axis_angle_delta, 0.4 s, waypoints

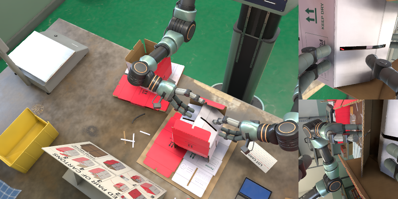R 510 -9 286, -7 94 -32, 3 -32 -95, 103, tips 0 -61 145, 12 60 146, -12 59 146. L 505 97 216, 10 -86 -49, 5 -49 87, 48, tips 0 33 145, 12 -32 147, -12 -32 146. Base. Camera 943 203 1151, -37 -36 -85, -55 83 -12

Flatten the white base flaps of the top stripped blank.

right position: -0.1 0.2 0.7; rotation: -0.99 -0.04 0.16 2.9; gripper: 10.4; thumb: 0.0 0.0 0.0; index: 0.0 0.0 0.0; middle: 0.0 0.1 0.0
left position: 0.0 0.0 0.0; gripper: 4.8; thumb: 0.0 0.0 0.0; index: 0.0 0.0 0.0; middle: 0.0 0.0 0.0
